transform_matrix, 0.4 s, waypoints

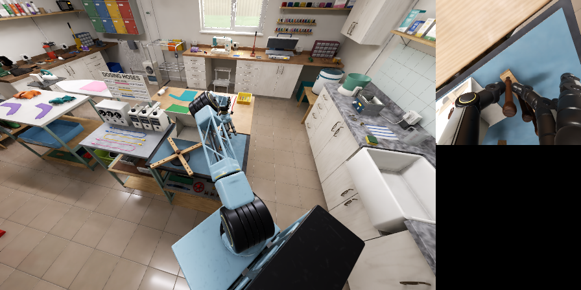R 750 -493 89, -7 0 -100, -100 -3 7, 8, tips 0 -17 175, 30 110 169, 0 15 178, -30 107 171. Base. Camera 3 155 947, 54 -41 -73, -61 -79 0
matrix: 0.029 -0.997 -0.068 0.750 -1.000 -0.028 -0.005 -0.493 0.003 0.068 -0.998 0.089; gripper: 0.008; thumb: 0.000 -0.017 0.175; index: 0.030 0.110 0.169; middle: 0.000 0.015 0.178; ring: -0.030 0.107 0.171
base: 0.000 0.000 0.000

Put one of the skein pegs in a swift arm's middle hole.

matrix: 0.027 -0.997 -0.072 0.751 -1.000 -0.027 -0.004 -0.493 0.002 0.072 -0.997 0.095; gripper: 0.000; thumb: 0.000 -0.007 0.171; index: 0.030 0.101 0.174; middle: 0.000 -0.003 0.171; ring: -0.030 0.102 0.174
